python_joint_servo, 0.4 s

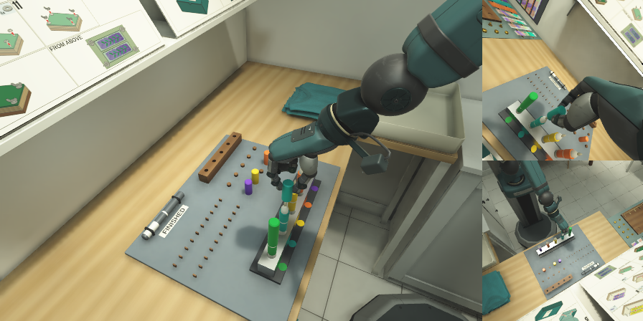R joints -12 19 126 -2 0, 537 120 999, 0 0 -100, 98 22 0, 6, tips 15 32 124, 15 61 125, 7 45 62. Torso joints 682. Camera 433 451 1383, 38 -62 -68, -87 -49 -4
arm.servo_j([-0.216, 0.323, 2.205, -0.036, -0.002])
arm.gripper.move(0.006)
arm.move_thumb(0.015, 0.032, 0.124)
arm.move_index(0.015, 0.061, 0.125)
arm.move_middle(0.007, 0.045, 0.062)
torso.move(0.682)

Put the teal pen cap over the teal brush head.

arm.servo_j([-0.216, 0.356, 2.208, -0.073, 0.000])
arm.gripper.move(0.000)
arm.move_thumb(0.017, 0.045, 0.120)
arm.move_index(0.017, 0.050, 0.122)
arm.move_middle(0.007, 0.044, 0.063)
